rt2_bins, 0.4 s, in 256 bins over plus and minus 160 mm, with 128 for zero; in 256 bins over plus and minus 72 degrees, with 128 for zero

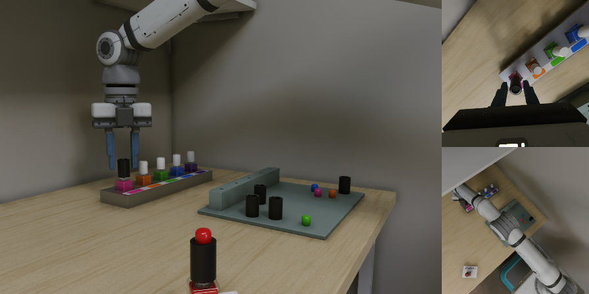R 792 31 81, -1 1 -100, -60 -80 0, 33. Camera 239 583 225, 50 -85 -14, -86 -51 1

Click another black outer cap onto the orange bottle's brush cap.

0 127 128 143 128 128 128 180
